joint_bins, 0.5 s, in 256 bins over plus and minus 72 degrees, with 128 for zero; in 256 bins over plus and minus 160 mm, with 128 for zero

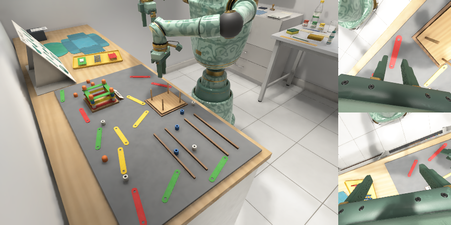R joints 125 13 -101 90 -97 104 -139, 468 -15 236, 0 0 -100, 0 100 0, 110. L joints 103 42 -101 100 121 -97 37, 509 203 80, 0 0 -100, 77 63 0, 32. Torso joints 284. Base. Camera 879 1010 550, -35 -70 -63, -89 46 -2

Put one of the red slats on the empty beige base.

128 128 128 128 128 128 128 255 117 126 128 123 115 137 123 74 128 128 128 128
